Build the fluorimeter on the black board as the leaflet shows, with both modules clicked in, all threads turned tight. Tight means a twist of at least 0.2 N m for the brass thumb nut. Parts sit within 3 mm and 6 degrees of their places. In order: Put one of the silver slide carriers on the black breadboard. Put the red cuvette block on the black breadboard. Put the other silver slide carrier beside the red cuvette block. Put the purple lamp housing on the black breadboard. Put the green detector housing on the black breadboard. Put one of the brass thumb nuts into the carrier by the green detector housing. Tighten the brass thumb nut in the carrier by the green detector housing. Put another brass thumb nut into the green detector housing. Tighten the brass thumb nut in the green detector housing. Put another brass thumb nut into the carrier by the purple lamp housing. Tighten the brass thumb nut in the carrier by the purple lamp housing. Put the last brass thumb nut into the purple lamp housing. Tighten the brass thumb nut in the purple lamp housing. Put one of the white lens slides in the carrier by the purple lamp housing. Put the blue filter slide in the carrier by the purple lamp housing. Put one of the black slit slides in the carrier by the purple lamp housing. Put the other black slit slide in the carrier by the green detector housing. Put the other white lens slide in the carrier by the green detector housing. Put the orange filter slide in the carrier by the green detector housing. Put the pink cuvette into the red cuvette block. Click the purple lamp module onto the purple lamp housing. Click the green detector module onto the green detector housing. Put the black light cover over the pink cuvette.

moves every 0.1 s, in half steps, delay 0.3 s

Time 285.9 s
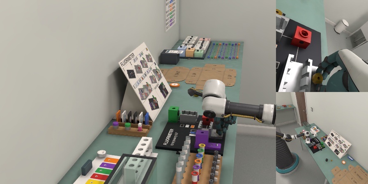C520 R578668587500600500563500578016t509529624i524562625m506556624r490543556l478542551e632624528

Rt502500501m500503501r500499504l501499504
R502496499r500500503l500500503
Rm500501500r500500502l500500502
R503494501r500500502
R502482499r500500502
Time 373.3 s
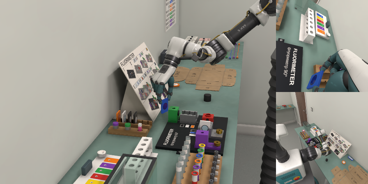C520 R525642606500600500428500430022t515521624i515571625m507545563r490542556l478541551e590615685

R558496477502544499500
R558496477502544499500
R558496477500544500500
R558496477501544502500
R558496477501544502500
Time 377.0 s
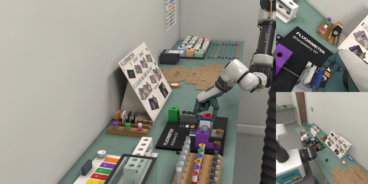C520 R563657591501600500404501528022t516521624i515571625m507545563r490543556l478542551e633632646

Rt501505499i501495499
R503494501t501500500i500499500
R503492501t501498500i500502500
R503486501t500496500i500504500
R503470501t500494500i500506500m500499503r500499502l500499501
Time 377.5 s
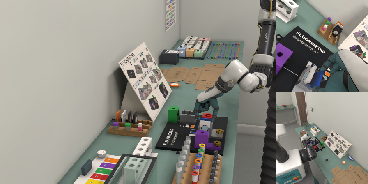C520 R563657591501600500404501528022t515521624i515572625m507545563r490543556l478542551e633632646

R499450503500498500500t499495500i500505500m500500506r500498506l500500503
R483434507502488499500m500499507r500499504l500499504
R465434515504476498500i500502500m500500506l501497504
R447452520506464499500m500500505r500499505l501498505
R438478525506460499500r500499505
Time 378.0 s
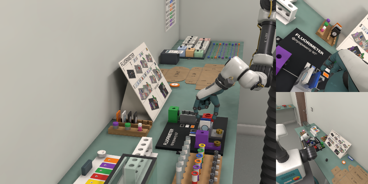C520 R563653591501600500404501528031t516515624i515578625m507544566r490541558l478541552e632631645

R436492524506456499500r500500504
R437496526505456497500r500500502l500500501
R438496525506456499500m500500501
R438496525506458499500
R437496523507456501500
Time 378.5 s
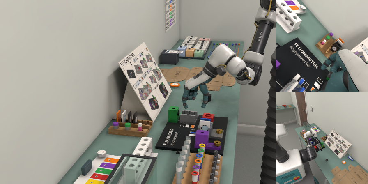C520 R551644596502600504400502502033t515514624i515579625m507544573r490540565l478539559e619629651

R436496524507456501500
R437496526505456502500
R437496526505458502500
R437496526505458502500
R438496525506458503500
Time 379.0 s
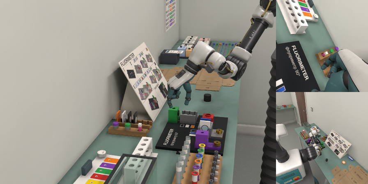C520 R536644601501599511406504467033t515514624i515580625m507544574r490540566l478539559e605625662

R438496525506456503500
R438496525506456503500
R437496526505456504500
R438496525505458504500
R438496525505456504500
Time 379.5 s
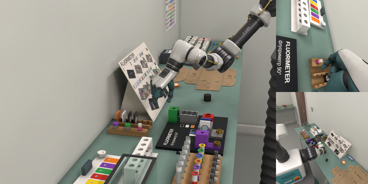C520 R520645607495599516422506437033t515514624i515580625m507544574r490540566l478539559e593618672

R438496525505456504500
R438496525504456507500
R441500526504458507500
R453516522503466505500
R466528517502474504500
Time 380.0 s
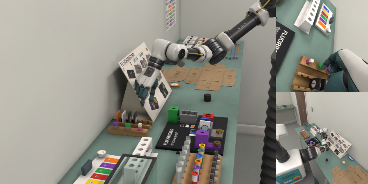C520 R505645613487598517449508414033t515514624i515580625m507544574r490540566l478539559e585608673

R484526509502486504500
hold
hold
hold
hold
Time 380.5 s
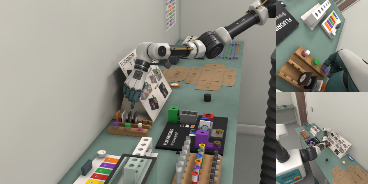C520 R493649617480597515471508405033t515514624i515580625m507544574r490540566l478539559e580600667

hold
hold
R505496502
hold
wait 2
R507520501500496500500
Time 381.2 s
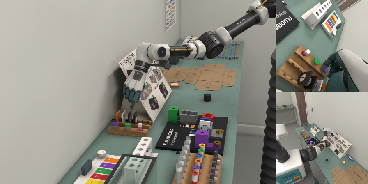C520 R493650617479597515472508404033t515514624i515580625m507544574r490540566l478539559e581600667

R509544500
R509558500500496500500
R506546499500498500500
R505526502
hold
hold
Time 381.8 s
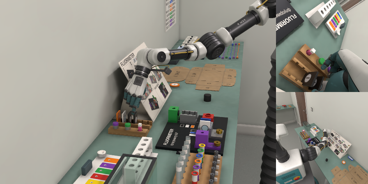C520 R494657617479597514473509404033t515514624i515580625m507544574r490540566l478539559e582601665

hold
hold
hold
R503496501t500505500i500495500
R503498501
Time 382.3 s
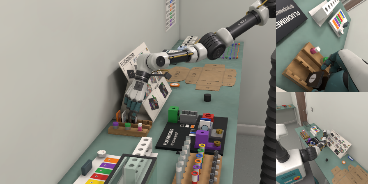C520 R494660617479597514474509404033t515514624i515580625m507544574r490540566l478539559e582601663

Rt500505500i500495500
R505496502t500504500i500496500
Rt500504500i500496500
Ri500496500
Rt500501500i500499500
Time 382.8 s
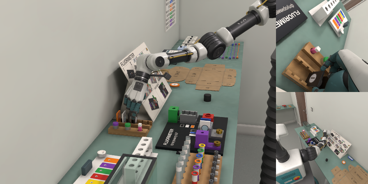C520 R494661617479597514474509404025t515519624i515574625m507544574r490540566l478539559e582600662

Rt500505499i501495499m500500499r500500499
Rt500509498i501491498m500500497r500500497l501501497
R505494502t500511498i501490498
R505488502t501511498i501489498m500500497r500500497
R505480502m500500497r500500497l501501498
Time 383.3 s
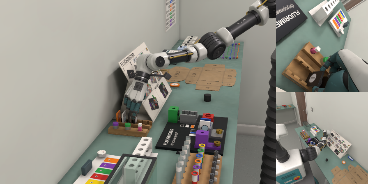C520 R494661617479597514474509404023t515520624i515572625m507544574r490540565l478539559e582600662

R506462503m500500497l500500498
R508446502500502500500m500500497r500500497l500500498
R519430497500510500500
R536426491500520500500m500500497r500501497l500501498
R555442484500532500500
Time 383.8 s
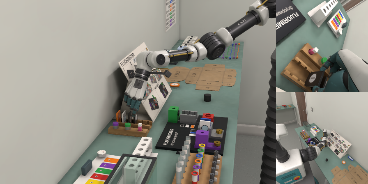C520 R494657617479597514474509404022t515521624i515571625m507544569r490540561l479540555e582601664

R567466481500540500500m500500497r500501498l500501498
R571484479500546500500
R570490478500546500500
R570492478500546500500m500501498r500501499
R570494478500546500500
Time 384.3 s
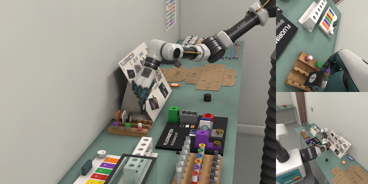C520 R504645614482597519454509412022t515521624i515571625m507544565r490541557l478541552e584607674

R571494479500546500500
R570492478500544500500r499501499
R570492478501544497500
R570492478501544497500
R569492480502546499500
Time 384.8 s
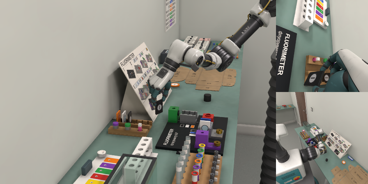C520 R520644609490597524425508434022t515521624i515571625m507545562r490542556l478541551e593617671

R569492480500546500500
R569492480502544499500
R571492479500544500500
R571492479502544499500
R569494480502546499500
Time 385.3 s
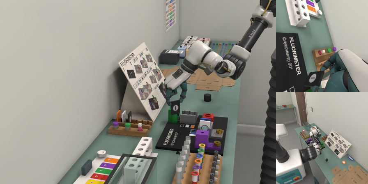C520 R536643604500597525407509465022t515521624i515571625m507545562r490542556l478541551e604624659

R569492480502544499500
R569494480500544500500
R570494482500544500500
R567496481500544500500
R556512485502536499500
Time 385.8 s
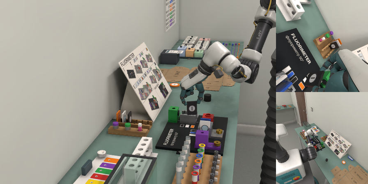C520 R552642600509597524400509500022t515521624i515571625m507545562r490542556l478541551e616626646

R542528489502526499500
R525526495502514499500
R511512499
hold
hold
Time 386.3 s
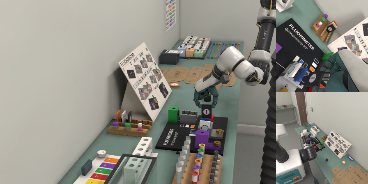C520 R565646596516596521405509529022t515521624i515571625m507545562r490542556l478541551e626625638

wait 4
R502496499
hold
hold
hold
R500498504499500503500
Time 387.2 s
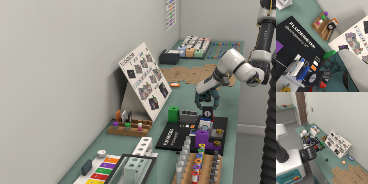C520 R565647595516596521405510530022t515521624i515571625m507545562r490542556l478541551e627625638

R498498505498500505500
R498502505
R501506502
R503512501
R503516501
R503518501
